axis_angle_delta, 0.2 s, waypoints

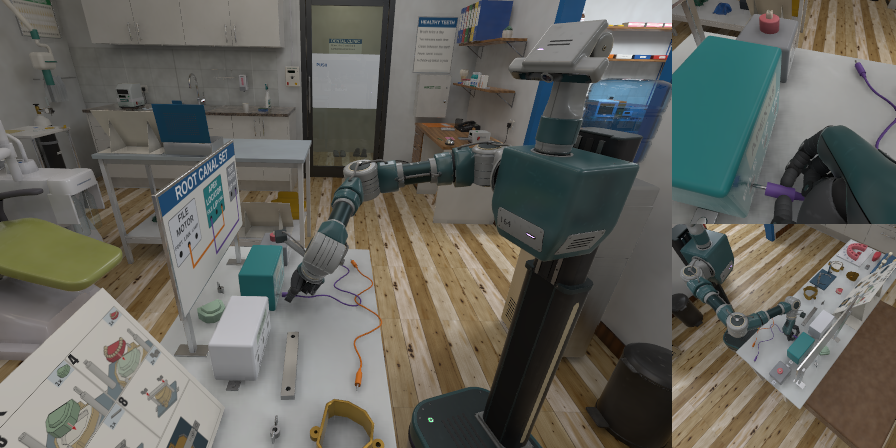R 619 -148 874, 50 -3 -86, -41 -89 -21, 1, tips 16 34 106, 19 56 108, 6 45 62, -10 43 56, -22 42 51. Base. Camera 716 559 1424, -27 -86 -43, -96 29 2

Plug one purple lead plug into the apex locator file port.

position: 0.3 -0.2 0.0; rotation: -0.05 -0.93 0.36 0.1; gripper: 0.0; thumb: 0.0 0.5 -0.3; index: 0.1 -0.7 -0.4; middle: 0.0 0.0 0.0; ring: 0.0 0.0 0.0; little: 0.0 0.0 0.0
base: 0.0 0.0 0.0
